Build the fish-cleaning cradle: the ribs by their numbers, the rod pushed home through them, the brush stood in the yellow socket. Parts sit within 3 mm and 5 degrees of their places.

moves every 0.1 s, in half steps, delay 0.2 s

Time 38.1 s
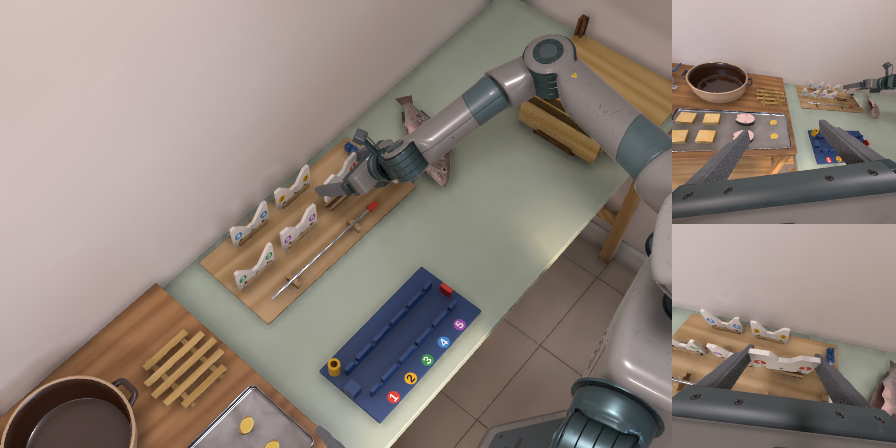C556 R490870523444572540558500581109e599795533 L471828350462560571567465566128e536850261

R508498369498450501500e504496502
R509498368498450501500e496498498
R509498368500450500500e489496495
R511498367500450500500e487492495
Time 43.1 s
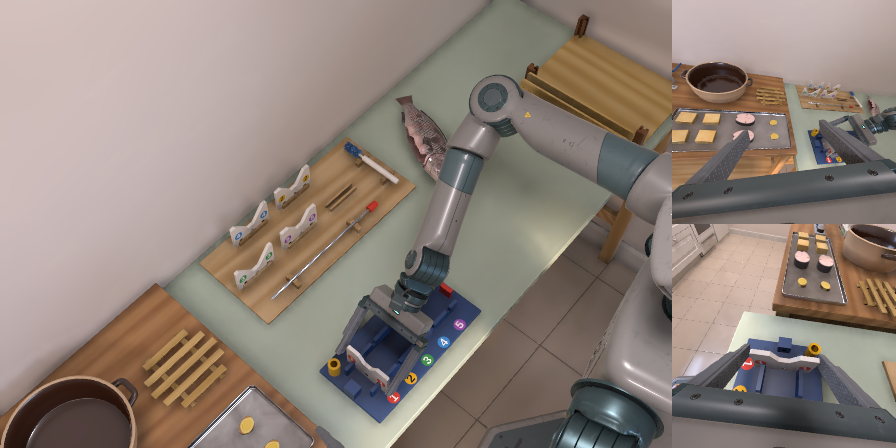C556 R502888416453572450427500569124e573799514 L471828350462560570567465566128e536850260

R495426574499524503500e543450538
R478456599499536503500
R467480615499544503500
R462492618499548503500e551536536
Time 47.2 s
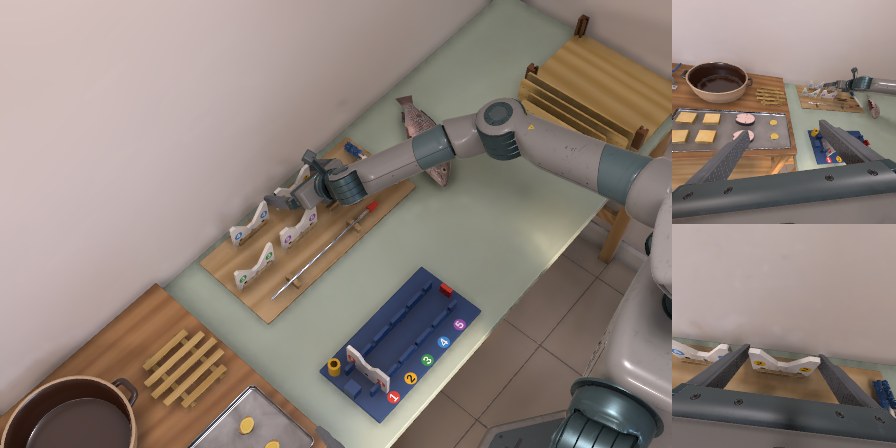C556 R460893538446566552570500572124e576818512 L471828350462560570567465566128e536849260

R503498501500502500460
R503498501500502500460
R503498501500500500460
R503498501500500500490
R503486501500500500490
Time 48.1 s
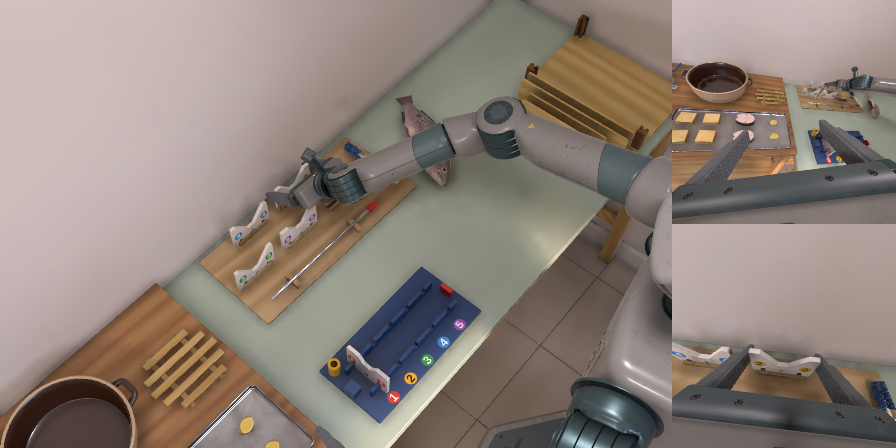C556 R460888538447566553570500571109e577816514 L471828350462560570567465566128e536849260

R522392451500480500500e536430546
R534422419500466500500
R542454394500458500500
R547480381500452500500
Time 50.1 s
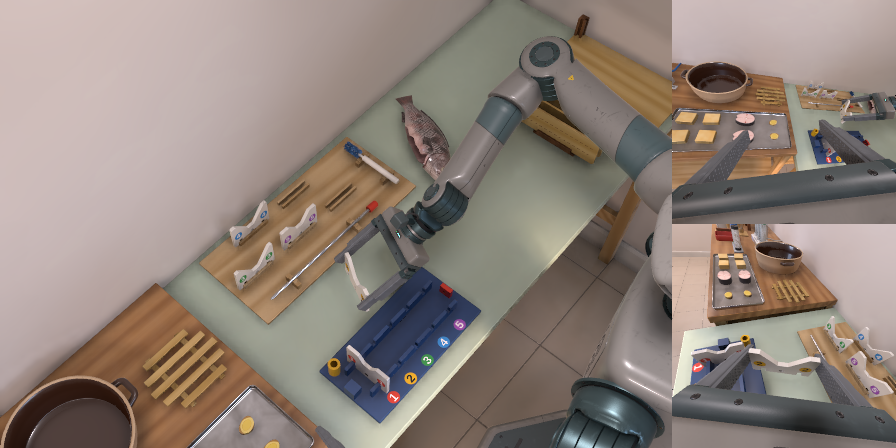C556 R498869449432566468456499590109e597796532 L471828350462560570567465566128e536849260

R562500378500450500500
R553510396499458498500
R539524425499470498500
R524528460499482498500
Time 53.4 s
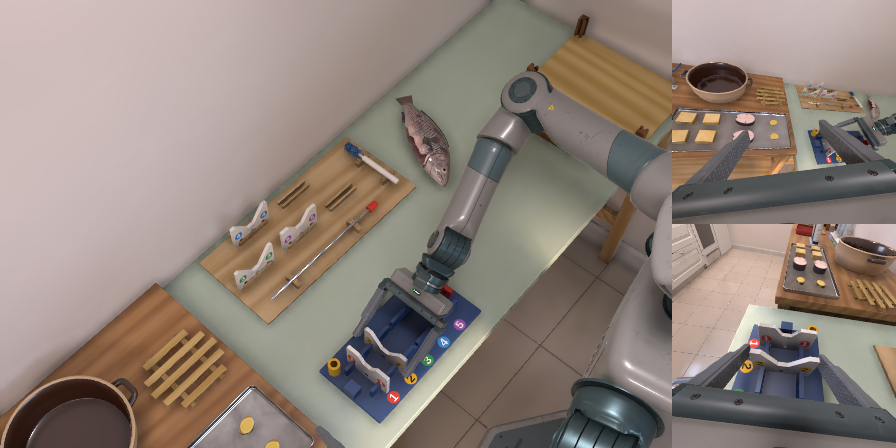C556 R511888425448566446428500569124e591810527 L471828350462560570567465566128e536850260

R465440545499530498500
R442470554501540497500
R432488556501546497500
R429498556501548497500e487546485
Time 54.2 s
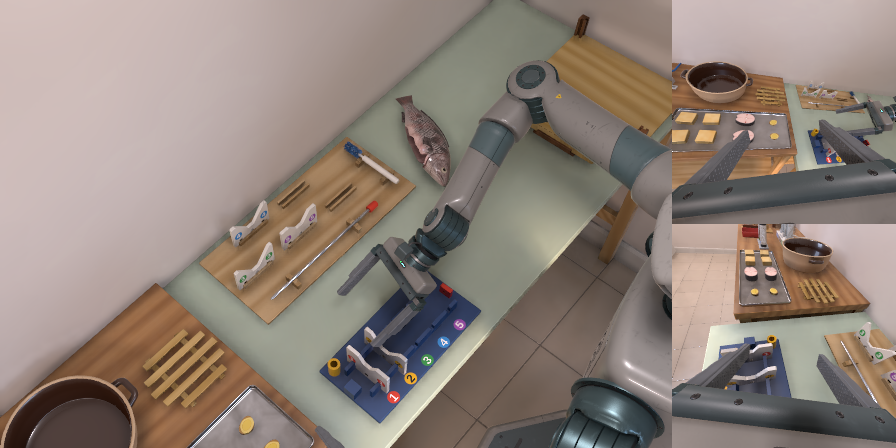C556 R496875440433568469459501591124e591811526 L471828350462560570567465566128e536849260

R432500556501548497500
R432500556501548497500e454522461
R432500556501548497500e450514459
R434500557501550497500e447514454
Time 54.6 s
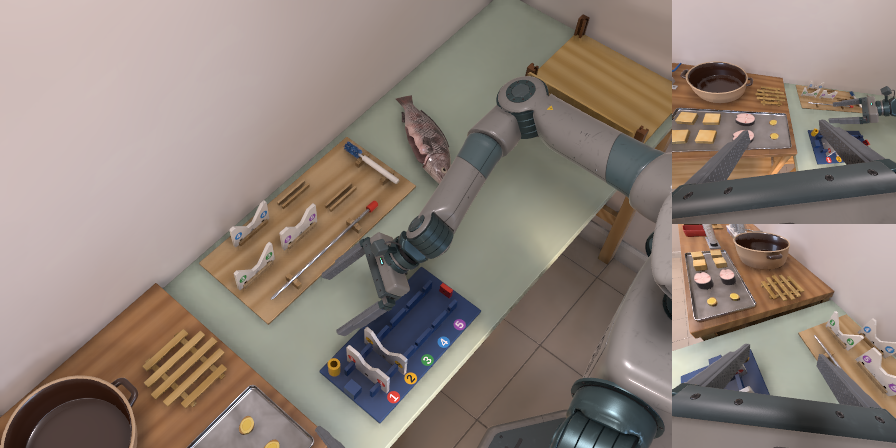C556 R483875449428569488485502599124e585816521 L471828350462560570567465566128e536849260

R434500557502550499500e445510451
R436500555502548499500e442508447
R436498555502548499500
R436498555501548497500
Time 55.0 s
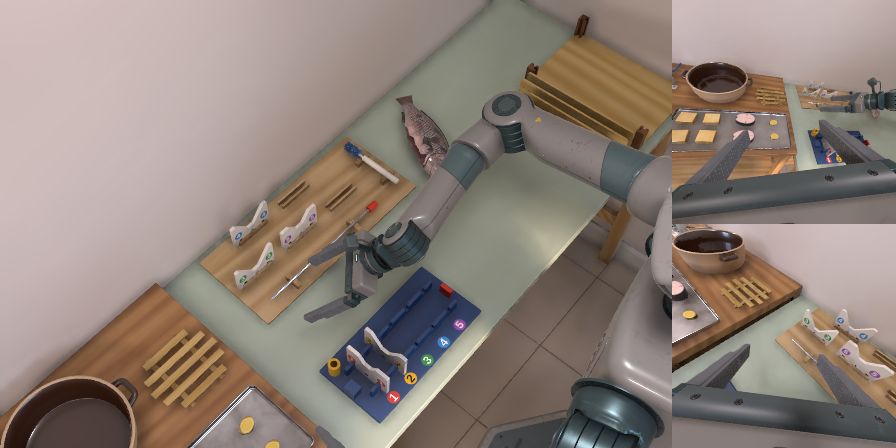C556 R472876458429570508513502599124e576817513 L471828350461560570567465566128e536849260

R438500554499548498500
R438500554499548498500
R439500553502548499500
R440500550502548499500
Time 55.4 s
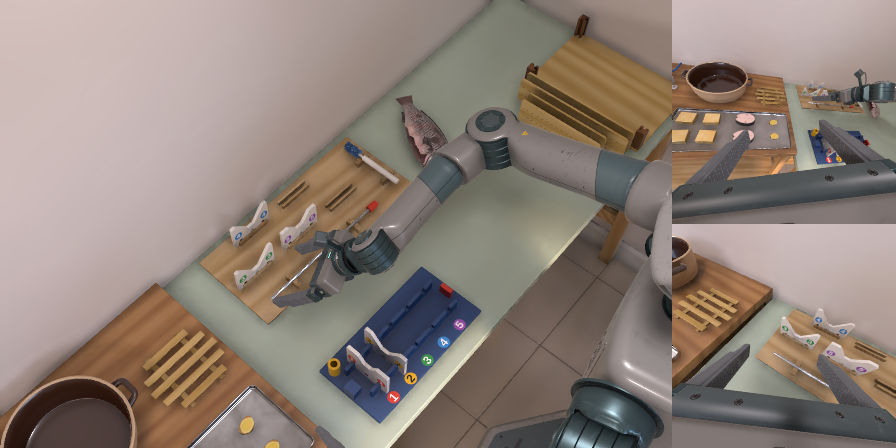C556 R460876467435571527539501592124e567818503 L471828350461560570567465566128e536849260

R443500548502546499500
R455500540502538499500
R468498531502528499500
R484496518500516500500
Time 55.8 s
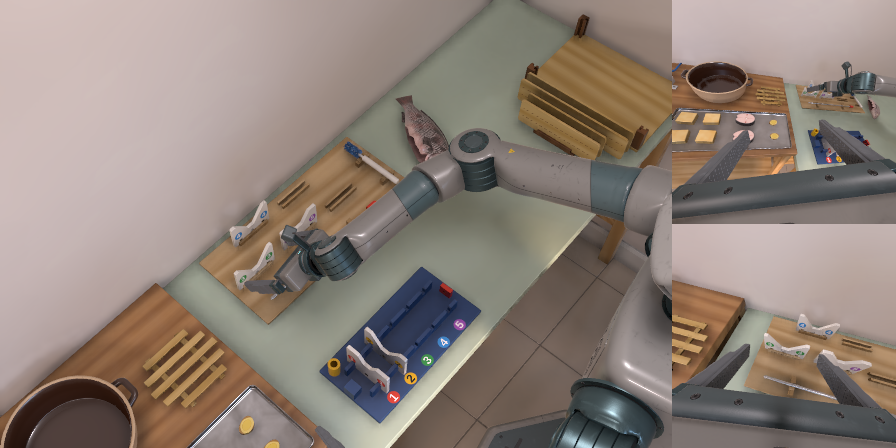C556 R450877475446572543563500578124e558818489 L471828350461560570567465566128e536849260

hold
hold
hold
hold
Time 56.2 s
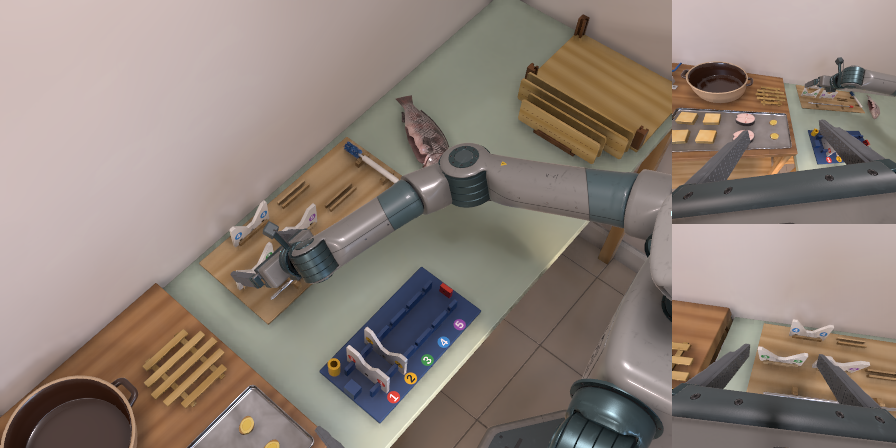C556 R446877478451572548570500571124e555818485 L471828350462560570567465566128e536849260

hold
hold
R496518508
R488538515e489510476
R480562523e485508467
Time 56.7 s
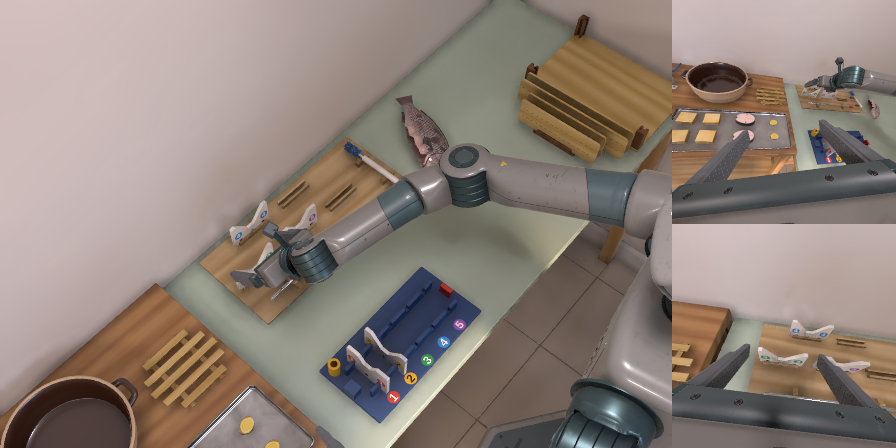C556 R446877478451572548570500572124e555818484 L471828350462560570567465566128e536849260

R475570527e485510460
R476568528
R481556522
R490536517
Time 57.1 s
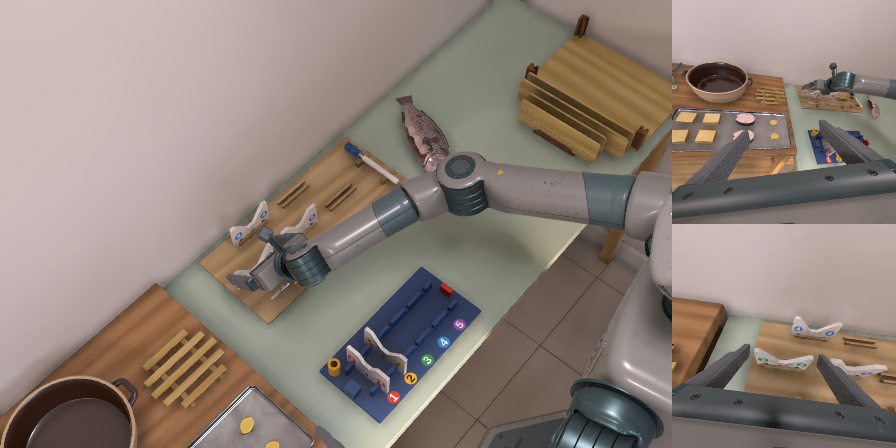C556 R442888482451572548570500571124e553820479 L471828350461560570567465566128e536849260

hold
hold
hold
hold
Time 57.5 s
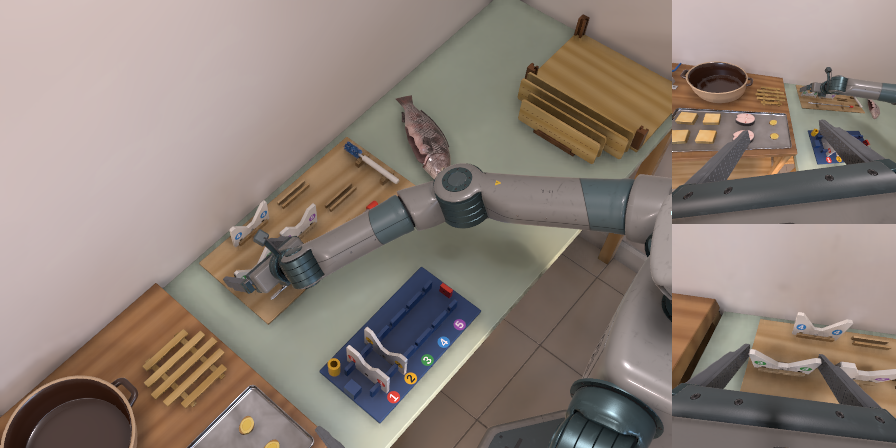C556 R440893484451572548570500571124e552822476 L471828350462560570567465566128e536849260

R504496499500500500460
R504496499500500500460
R503496501500500500460
R503498501500500500490
R503486501500500500490
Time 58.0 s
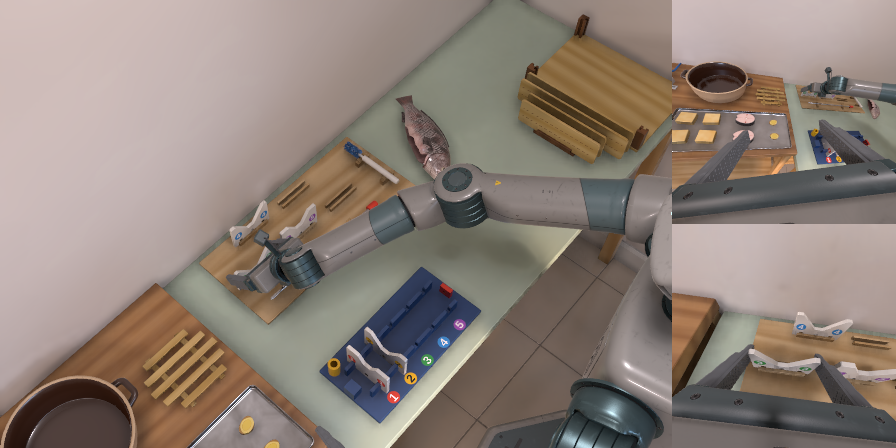C556 R440893484451572548570500572109e552822476 L471828350462560570567465566128e536849260

R503464501500500500490
R503430501
R506396501
R516384492500492500500
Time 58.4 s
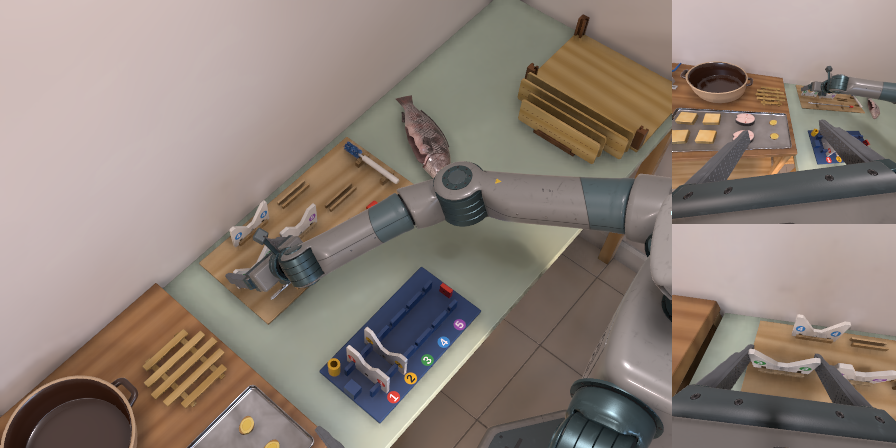C556 R440889484451572548570500572109e552820477 L471828350462560570567465566128e536849260

R536392478500480500500
R557420463500466500500
R573454455500458500500
R582480449500452500500
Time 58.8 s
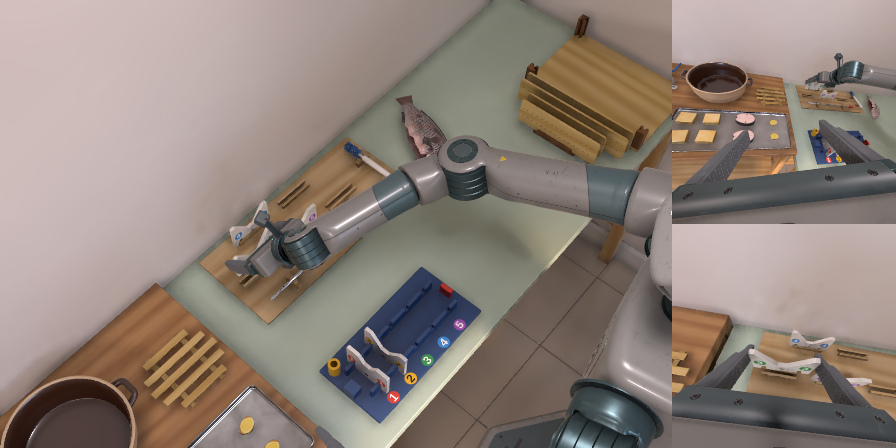C556 R444871481446572544563500578109e556811490 L471828350462560571567465566128e536849260

R584494445500450500500e568494589
R586498442499450498500e567494580
R586500442499450498500e567494573
R589502442499450498500e564494565
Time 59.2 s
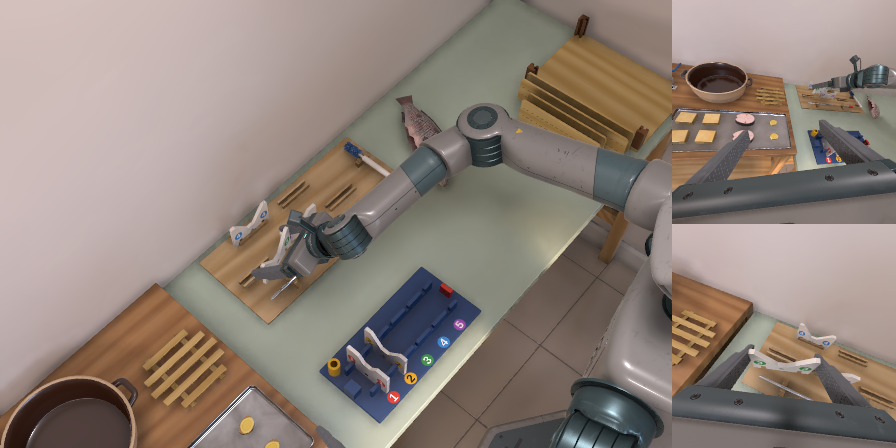C556 R457869473436572528540499592109e567809506 L471828350462560571567465566128e536850260

R589502442499450498500
R589500442499448498500
R589500442499448498500
R590500441497448499500e563488549
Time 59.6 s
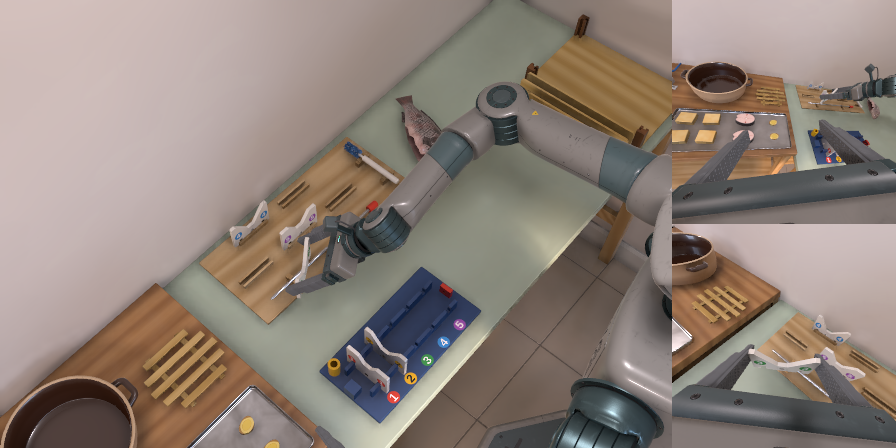C556 R471869464431572509513499599109e578808517 L471828350462560571567465566128e536850260

R590500441497450499500e560486546
R592500443498450501500e553478539
R592500443500450500500
R593500442500448500500
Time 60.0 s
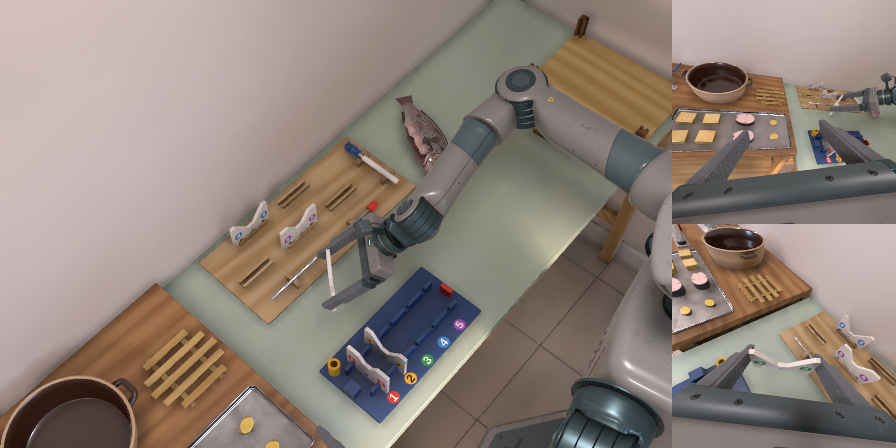C556 R486869455431572489484499599109e588806525 L471828350462560571567465566128e536850260

R593500442499448498500
R594500443499450498500e540468526
R593500444499450498500e533458524
R594500446500450500500e527456518
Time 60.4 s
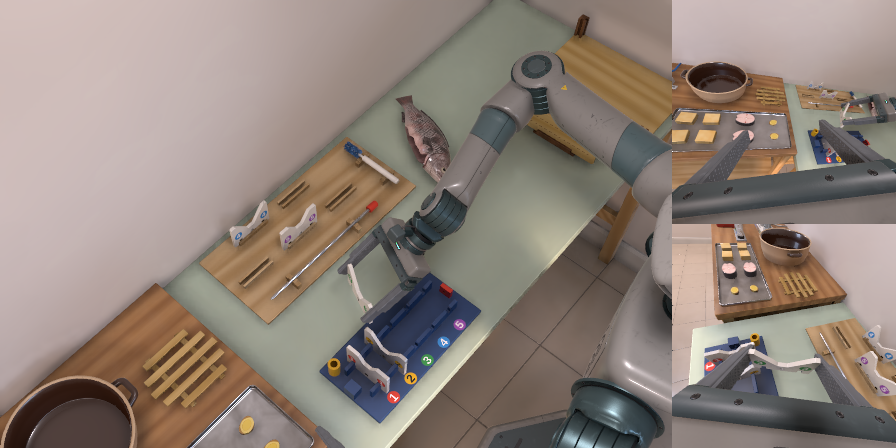C556 R501869446437572470456499590109e595802530 L471828350462560571567465566128e536850260

R594500446500450500500e519452514
R582510454499458498500e510462508
R560524467499470498500e501482502
R534528479499482498500
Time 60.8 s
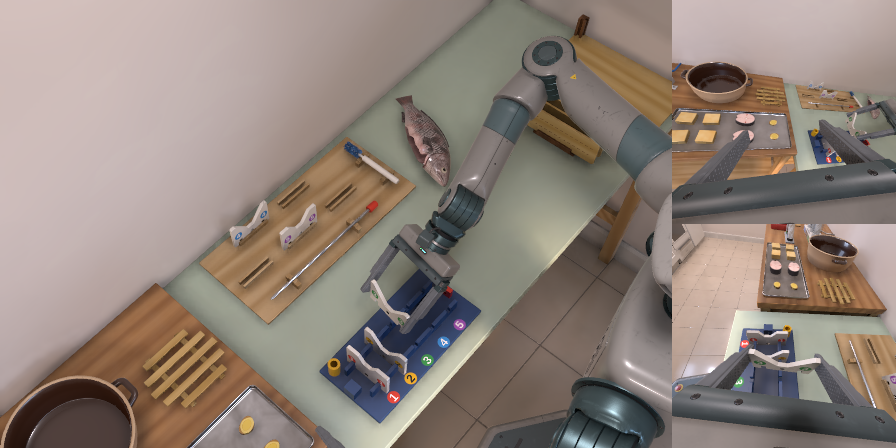C556 R516870437448572455434499575109e600796533 L471828350462560571567465566128e536850260

R518522490
R508510497
hold
hold
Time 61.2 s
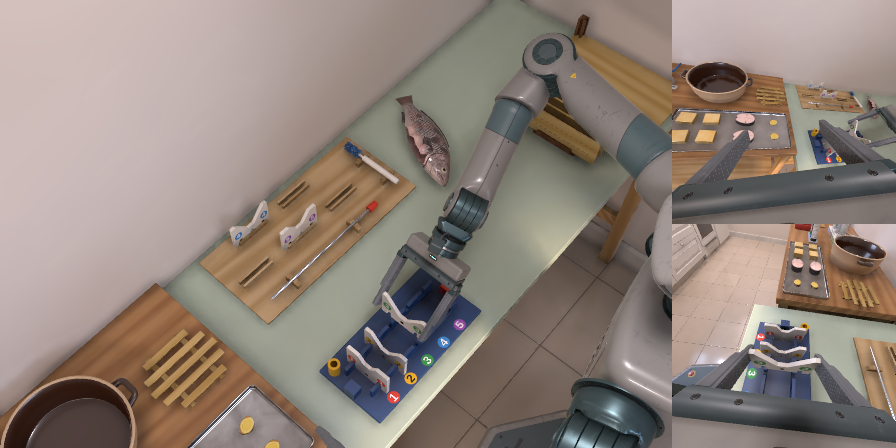C556 R520873435452572450428500569109e599796533 L471828350462560570567465566128e536850260

R503518501
R503538501
R503558501498498501500
R503562501e500550493
R503558501e500546493
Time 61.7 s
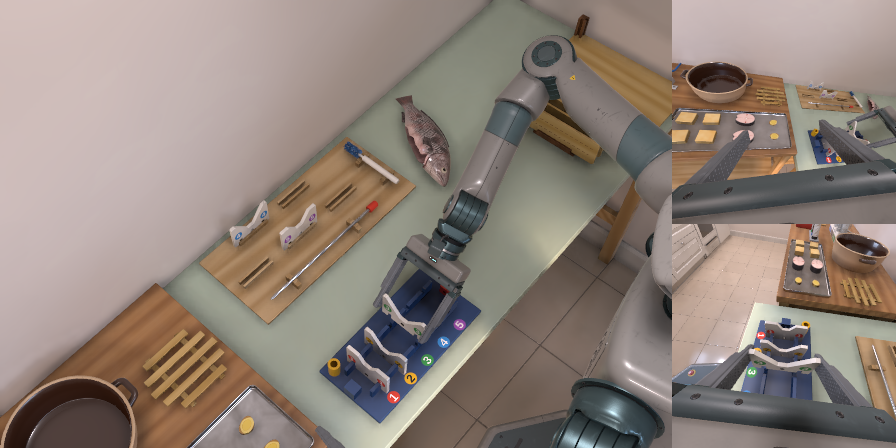C556 R520877435452572450428500569109e599800533 L471828350462560570567465566128e536850260

R503548501501500502500e496538491
R503540501
R503534501
R503530501
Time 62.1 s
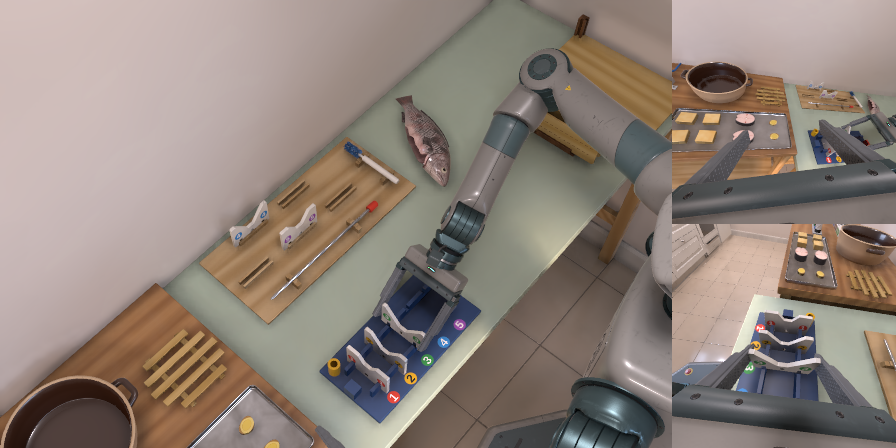C556 R520887435452572450427500569109e600807532 L471828350462560570567465566128e536850260

R503524501
R503514501
hold
R503502501
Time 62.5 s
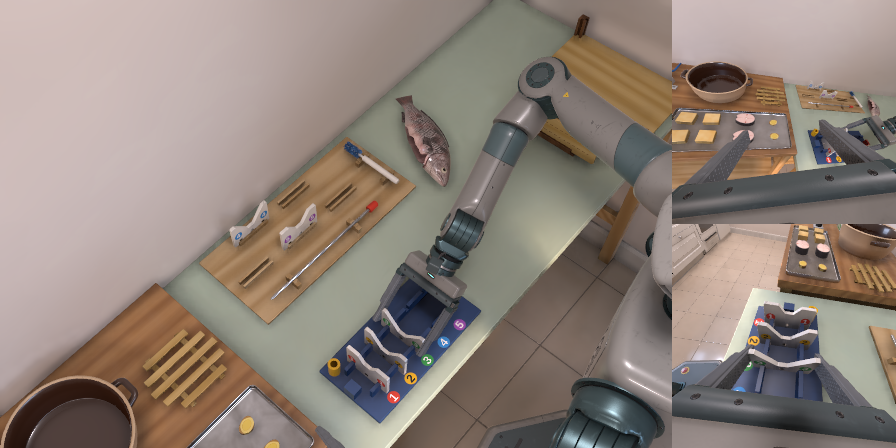C556 R520892435452572450427500569109e600811531 L471828350462560570567465566128e536849260

hold
hold
R503502501500500500515
hold
hold
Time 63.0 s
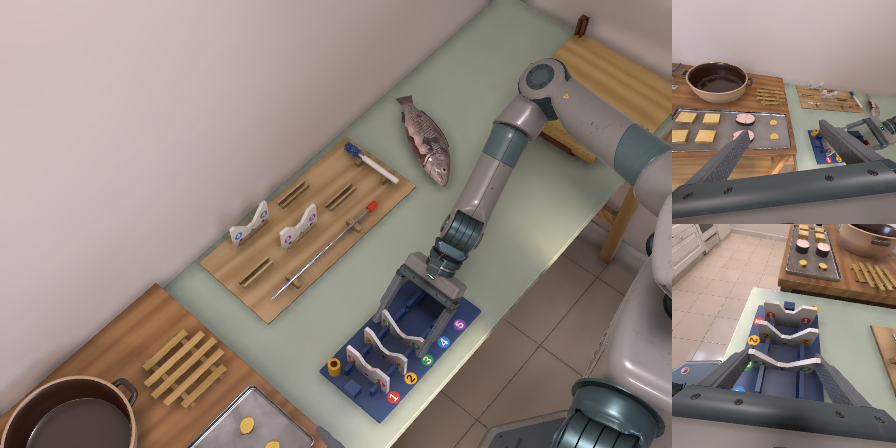C556 R520892435452572450427500569111e600811531 L471828350462560570567465566128e536850260

hold
R504486502
R509468506
R512438514e509448513
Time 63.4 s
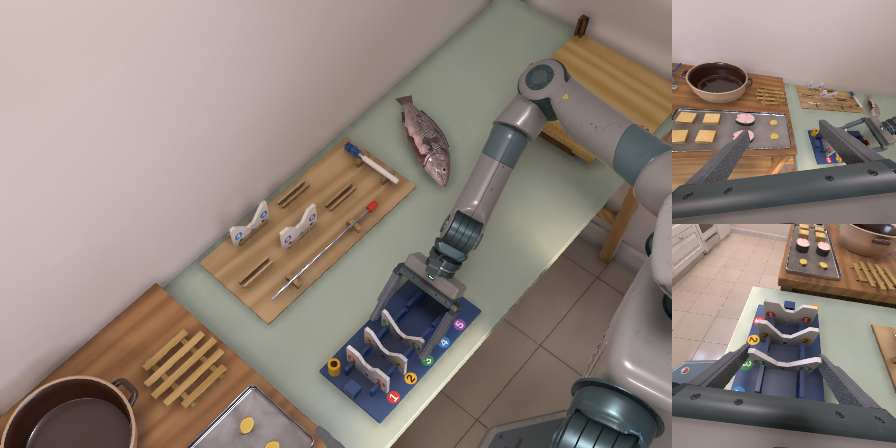C556 R520892435452572450427500569124e600811531 L471828350462560570567465566128e536849260

R517408522500502500500e519422521
R500402536501510502500e525426522
R472424551499524503500e522460514
R442456564499538503500e513502505
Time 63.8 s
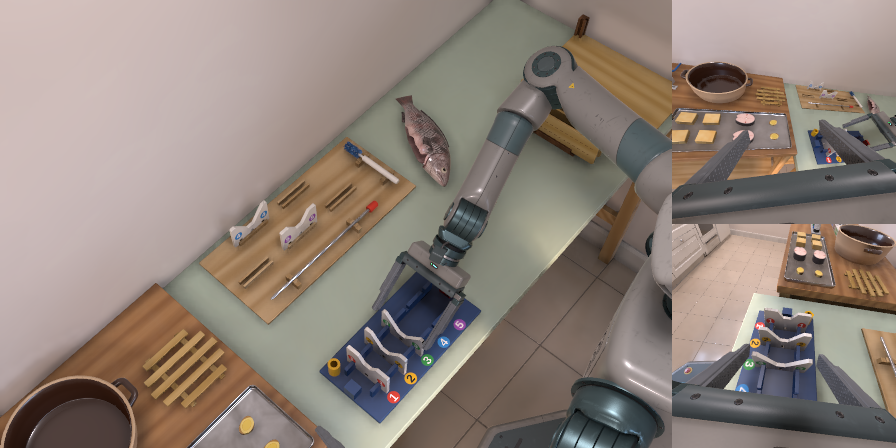C556 R521880438451572451429500570124e603801534 L471828350462560571567465566128e536849260

R423482572499544503500e503528498
R414494576499548503500e494542492
R412498574499548503500e487546487
R414498576501550504500e483548485
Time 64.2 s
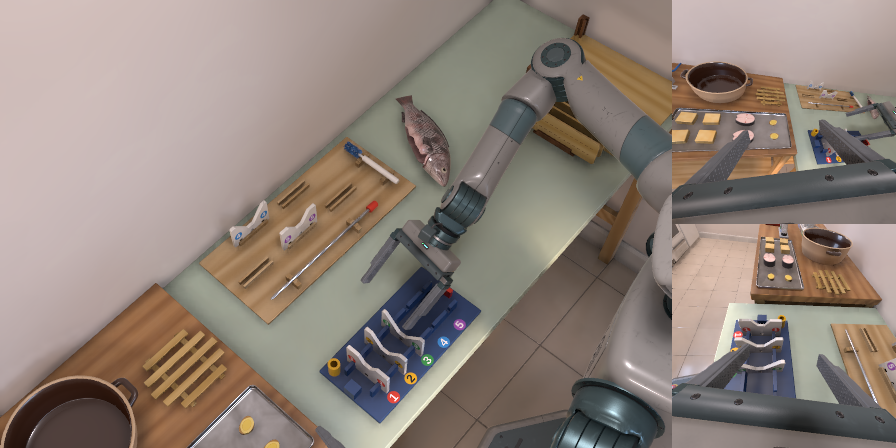C556 R510875449441571463446499584124e604803535 L471828350462560570567465566128e536849260

R415498575501550504500e475544481
R415500575501548504500e467540476
R415500575501548504500e463536474
R416500576501548504500e458536470
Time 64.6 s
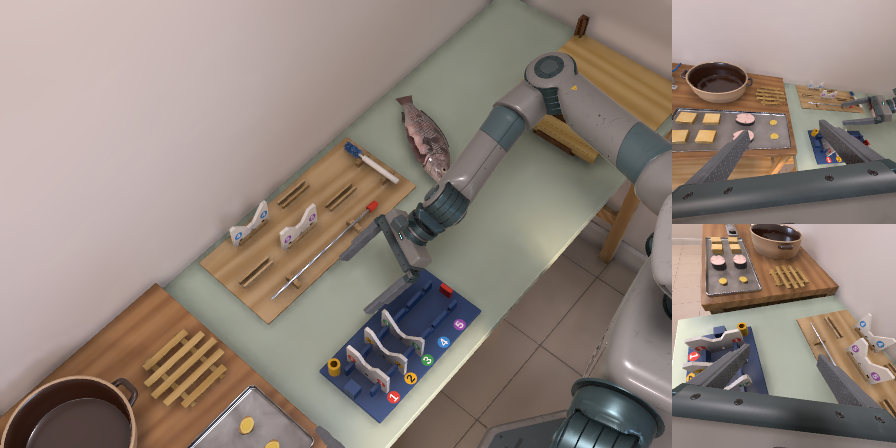C556 R495875461432570480471499596124e601810532 L471828350461560570567465566128e536849260

R418500575501550504500e454530468
R420500574501550504500e445526462
R420498574501550504500
R421500576502548503500
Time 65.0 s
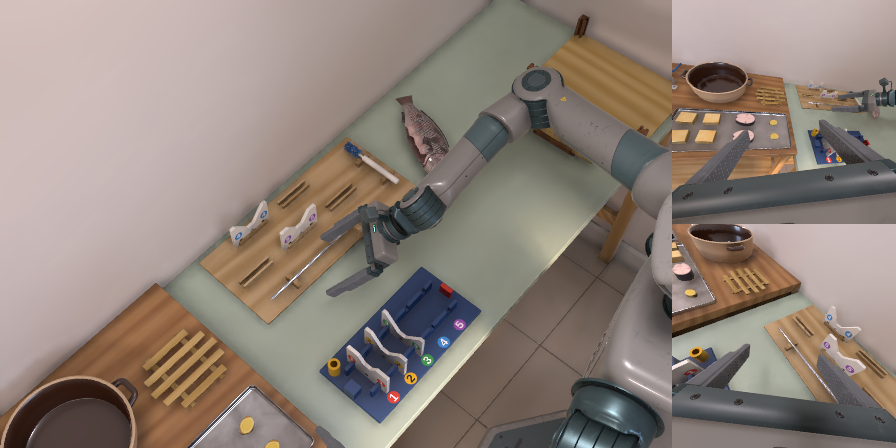C556 R480875473428569500499499600124e593814527 L471828350462560570567465566128e536849260

R421498576502548503500
R422500574502548503500e431514445
R422500574501548504500e428510440
R424500573501548504500
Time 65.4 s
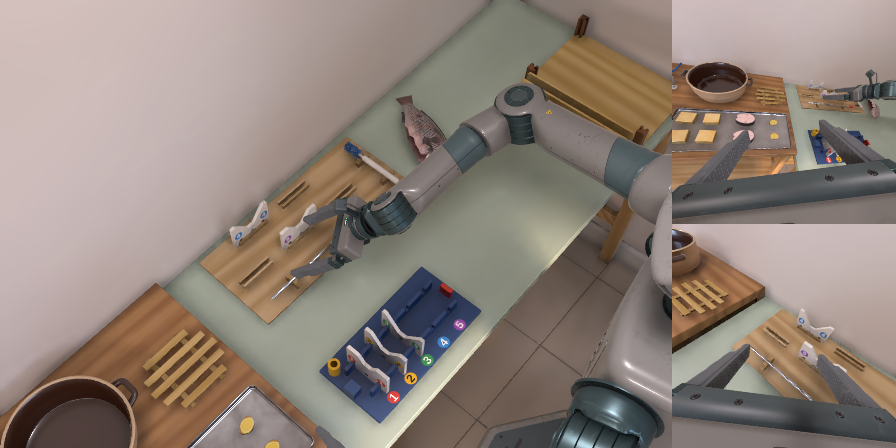C556 R466876485430568520526498597124e584818519 L471828350461560570567465566128e536849260

R422498574501548504500
R424498573502548503500
R427500571501548502500
R437498560501542502500
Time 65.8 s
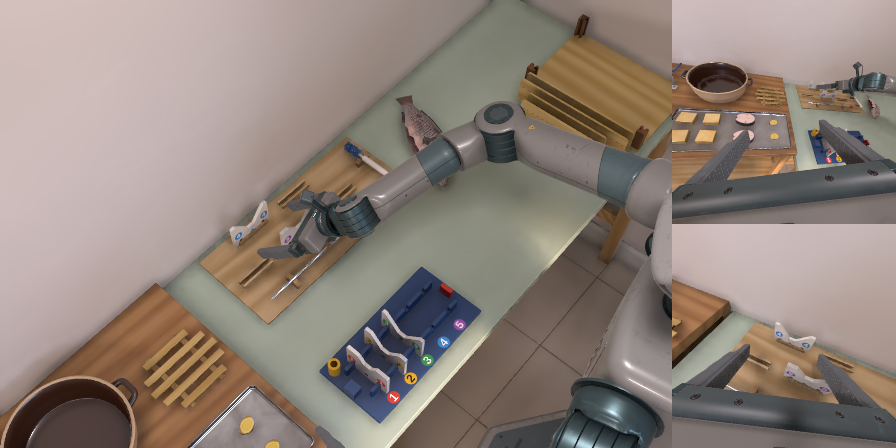C556 R453876497437567539551499586124e572819508 L471828350461560570567465566128e536849260

R452498547501534502500e433488420
R471496532501522502500e452484443
R485496517e476486468
R496496508501504502500
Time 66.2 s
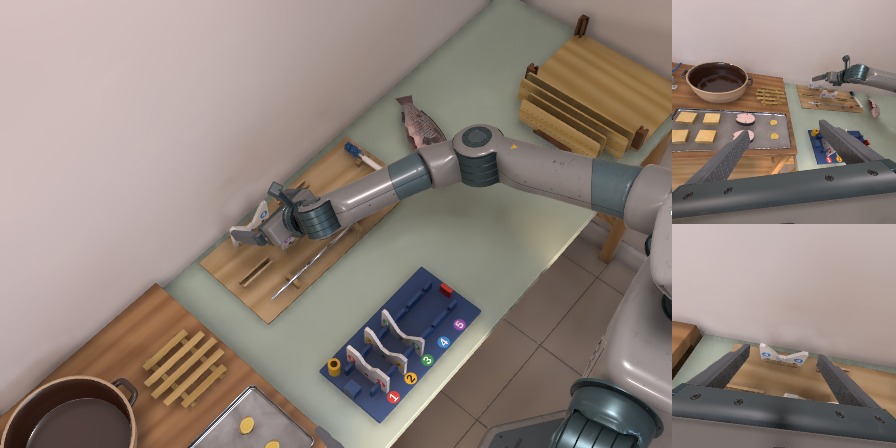C556 R443877506446567551568499573124e561817495 L471828350462560570567465566128e536850260

hold
hold
hold
hold
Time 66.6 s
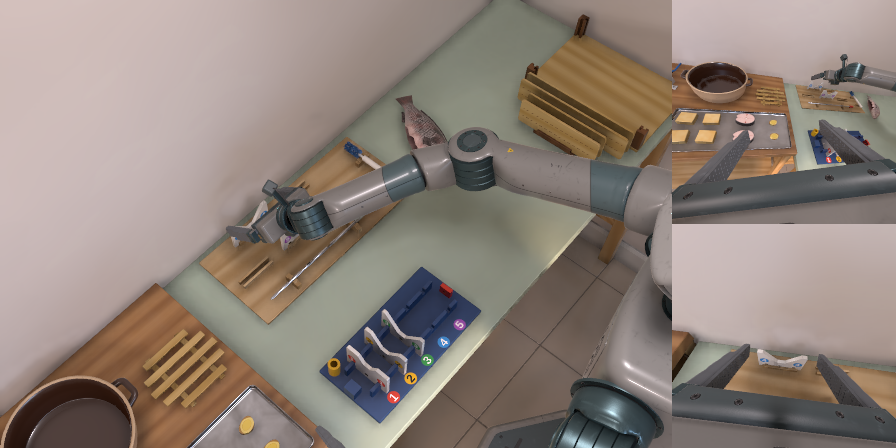C556 R442876507447566552570499572124e560817493 L471828350462560570567465566128e536849260

hold
R496516508
R488536515e484510470
R481560522e475514452
R477568527
R476566526
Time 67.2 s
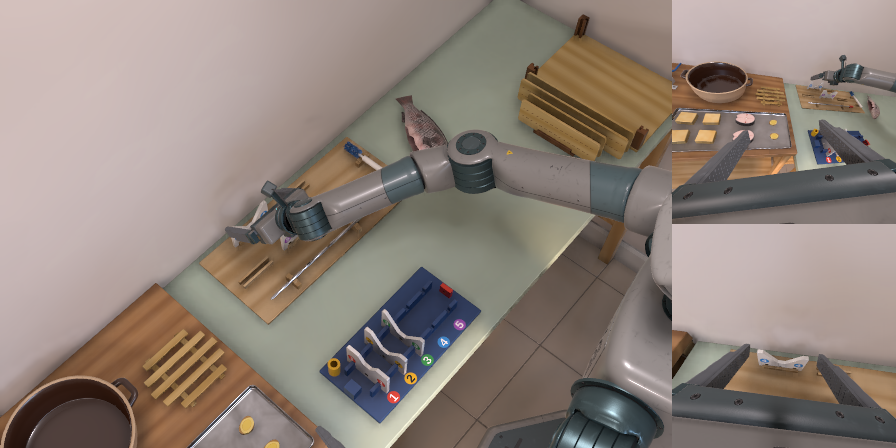C556 R441880508447566552569499572124e558818490 L471828350461560570567465566128e536849260

R481556522
R490536514
hold
hold
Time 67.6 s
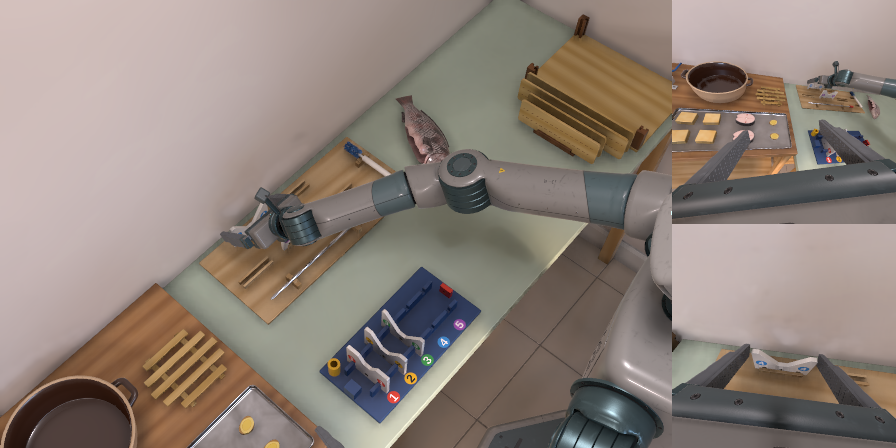C556 R436891512447567552570499572124e554822479 L471828350462560570567465566128e536849260

hold
hold
hold
hold
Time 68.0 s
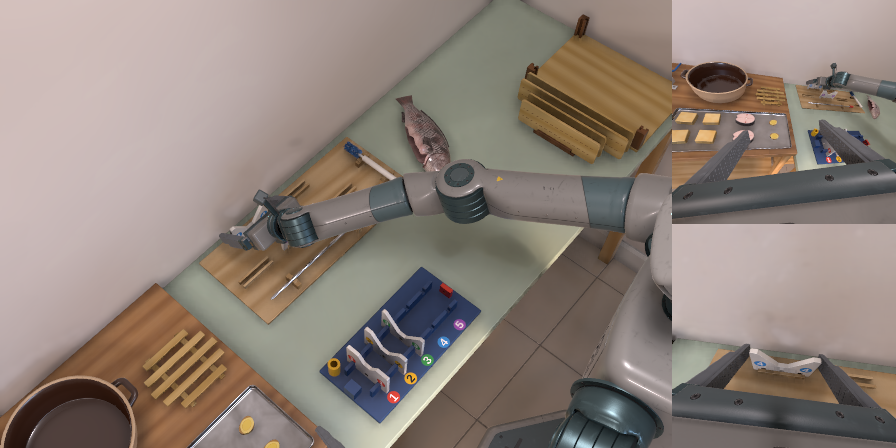C556 R436892513446566552569499572124e554822478 L471828350462560570567465566128e536849260

hold
R506496498
hold
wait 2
R504496499500500500460
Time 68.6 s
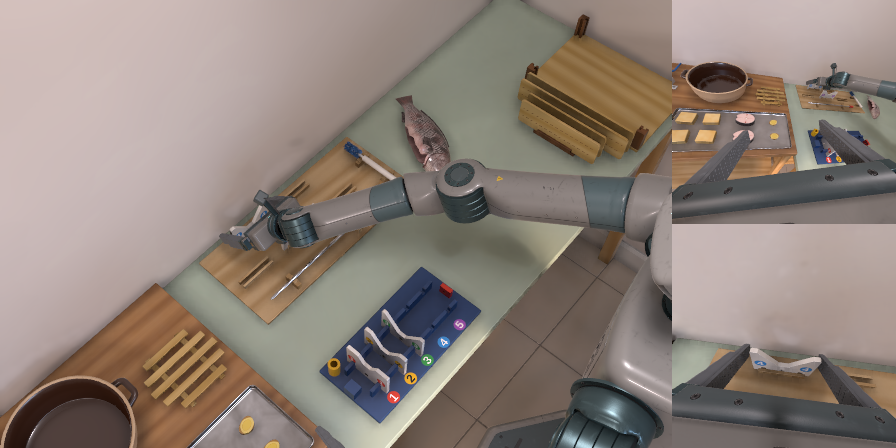C556 R436892512447566552570499572124e554822479 L471828350462560570567465566128e536849260

R504496499498500501460
R504496499498500501460
R506496501501500502490
R504494499501500502490
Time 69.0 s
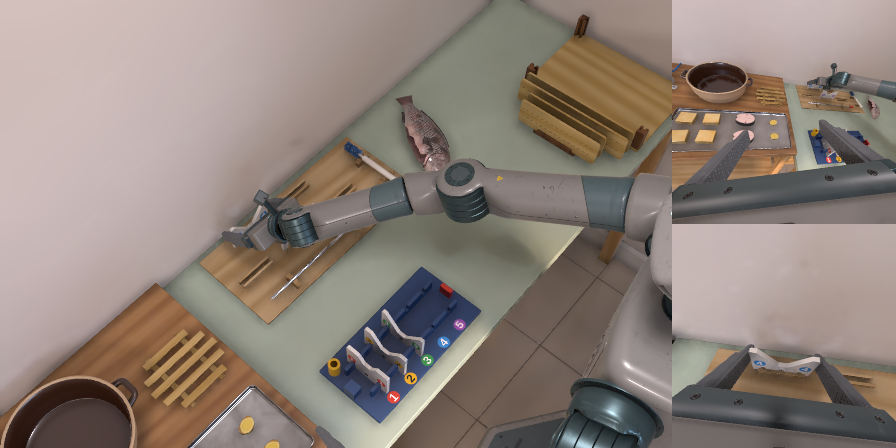C556 R436892512446566552570500572109e554822479 L471828350462560570567465566128e536849260

R504476499500500500490
R504450499
R504412499
R509386496500498500500
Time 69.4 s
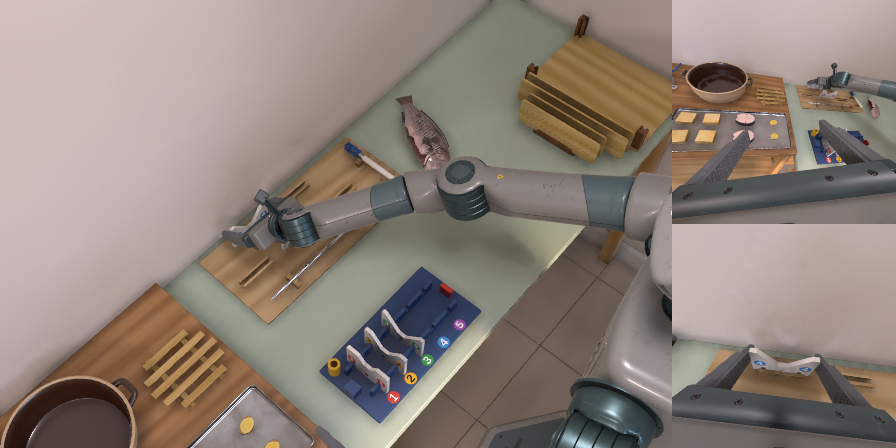C556 R436889512446566552570500572109e555821481 L471828350462560570567465566128e536849260

R524390486500488500500
R542408469500478500500
R563438455500468500500
R580464441500460500500e582474611
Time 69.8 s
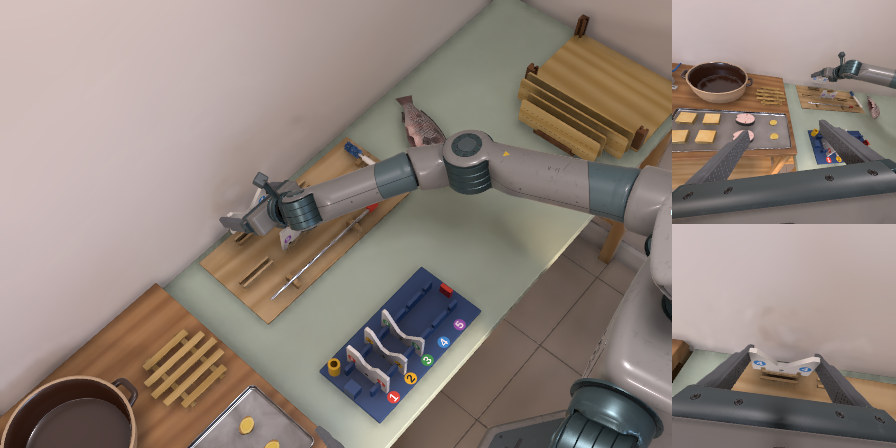C556 R439873510444566550566499575109e559812494 L471828350462560571567465566128e536849260

R591484431499454498500e590486604
R598494424499450498500e590492594
R601500421499450498500e591494584
R601500421499450498500
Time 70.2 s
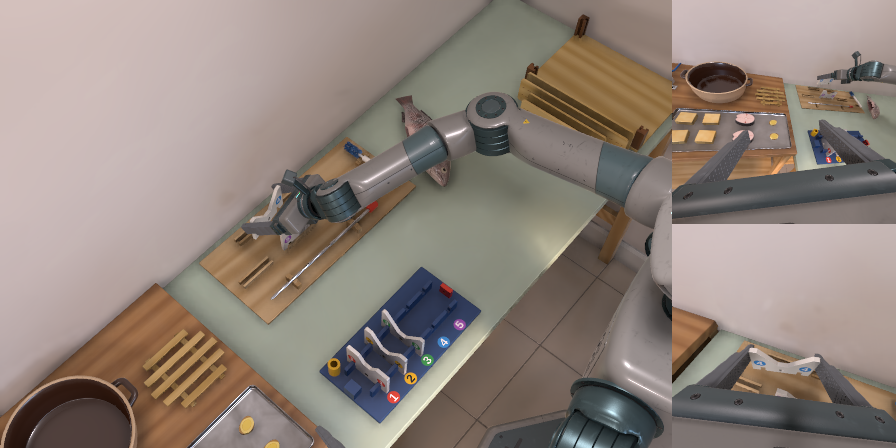C556 R452868500433566535546499589109e573809512 L471828350462560571567465566128e536850260

R601500421499450498500
R601500421499448498500e584492559
R603502420499448498500e583488555
R603500420498448501500e579484548
